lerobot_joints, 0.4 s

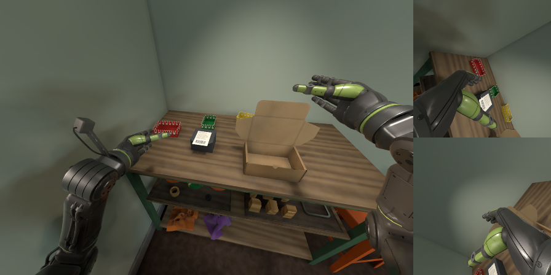R joints 46 43 3 143 35 -89 124, 448 -245 414, 75 66 4, 66 -75 -4, 96, tips 15 -12 123, 21 106 124, 4 106 125, -13 107 122, -28 104 102. L joints 26 24 -11 144 14 -90 128, 481 163 245, 72 -68 -10, -62 -70 36, 96, tips 15 12 123, 21 -106 124, 4 -106 125, -13 -107 122, -28 -104 102. Torso joints 350. Base. Head 0 37. Camera 108 -1 512, 80 0 -61, 0 -100 0
{"right_j1.pos": 46.1, "right_j2.pos": 42.9, "right_j3.pos": 3.2, "right_j4.pos": 143.0, "right_j5.pos": 35.4, "right_j6.pos": -88.7, "right_j7.pos": 124.3, "right_grip.pos": 100, "right_thumb_x.pos": 14.9, "right_thumb_y.pos": -12.0, "right_thumb_z.pos": 123.1, "right_index_x.pos": 21.1, "right_index_y.pos": 105.6, "right_index_z.pos": 124.2, "right_middle_x.pos": 3.9, "right_middle_y.pos": 106.3, "right_middle_z.pos": 125.3, "right_ring_x.pos": -12.6, "right_ring_y.pos": 106.7, "right_ring_z.pos": 121.6, "right_little_x.pos": -28.2, "right_little_y.pos": 104.3, "right_little_z.pos": 102.2, "left_j1.pos": 26.4, "left_j2.pos": 24.1, "left_j3.pos": -11.2, "left_j4.pos": 143.5, "left_j5.pos": 14.2, "left_j6.pos": -89.8, "left_j7.pos": 127.6, "left_grip.pos": 100, "left_thumb_x.pos": 15.0, "left_thumb_y.pos": 11.9, "left_thumb_z.pos": 123.1, "left_index_x.pos": 21.1, "left_index_y.pos": -105.6, "left_index_z.pos": 124.2, "left_middle_x.pos": 4.0, "left_middle_y.pos": -106.2, "left_middle_z.pos": 125.3, "left_ring_x.pos": -12.6, "left_ring_y.pos": -106.9, "left_ring_z.pos": 121.5, "left_little_x.pos": -28.2, "left_little_y.pos": -104.4, "left_little_z.pos": 102.2, "t1.pos": 349.8, "forward.pos": 0.0, "left.pos": 0.0, "turn_left.pos": 0.0, "pan.pos": 0.0, "tilt.pos": 37.2}

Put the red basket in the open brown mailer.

{"right_j1.pos": 46.1, "right_j2.pos": 42.9, "right_j3.pos": 3.3, "right_j4.pos": 143.0, "right_j5.pos": 35.4, "right_j6.pos": -88.7, "right_j7.pos": 124.3, "right_grip.pos": 100, "right_thumb_x.pos": 14.9, "right_thumb_y.pos": -12.0, "right_thumb_z.pos": 123.1, "right_index_x.pos": 21.1, "right_index_y.pos": 105.6, "right_index_z.pos": 124.3, "right_middle_x.pos": 3.9, "right_middle_y.pos": 106.3, "right_middle_z.pos": 125.3, "right_ring_x.pos": -12.6, "right_ring_y.pos": 106.7, "right_ring_z.pos": 121.6, "right_little_x.pos": -28.2, "right_little_y.pos": 104.3, "right_little_z.pos": 102.2, "left_j1.pos": 31.1, "left_j2.pos": 28.7, "left_j3.pos": -11.4, "left_j4.pos": 130.1, "left_j5.pos": 21.7, "left_j6.pos": -79.2, "left_j7.pos": 116.0, "left_grip.pos": 84, "left_thumb_x.pos": 15.0, "left_thumb_y.pos": 1.0, "left_thumb_z.pos": 124.1, "left_index_x.pos": 21.1, "left_index_y.pos": -93.6, "left_index_z.pos": 125.2, "left_middle_x.pos": 4.0, "left_middle_y.pos": -94.2, "left_middle_z.pos": 125.3, "left_ring_x.pos": -12.6, "left_ring_y.pos": -94.9, "left_ring_z.pos": 121.5, "left_little_x.pos": -28.2, "left_little_y.pos": -95.3, "left_little_z.pos": 107.2, "t1.pos": 349.9, "forward.pos": 0.0, "left.pos": 0.0, "turn_left.pos": 0.0, "pan.pos": 0.0, "tilt.pos": 37.2}
